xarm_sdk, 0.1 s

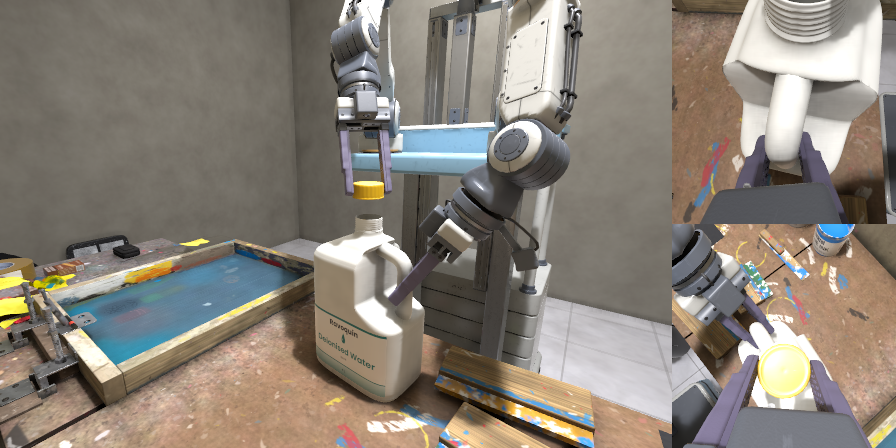R 736 63 315, 29 30 -91, 72 -70 0, 46. L 745 129 164, 11 -56 -82, -98 -18 0, 24. Camera 1149 325 381, -76 -60 -25, -62 79 -1
right.set_servo_cartesian([735.9, 62.8, 314.8, -179.9, -24.8, 45.6])
right.set_gripper_position(493)
left.set_servo_cartesian([744.7, 128.6, 163.7, -179.9, -35.0, -79.5])
left.set_gripper_position(257)

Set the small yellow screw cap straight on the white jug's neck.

right.set_servo_cartesian([734.8, 65.0, 314.7, -179.8, -24.8, 45.7])
right.set_gripper_position(431)
left.set_servo_cartesian([744.6, 128.8, 163.8, -179.9, -34.9, -79.6])
left.set_gripper_position(234)
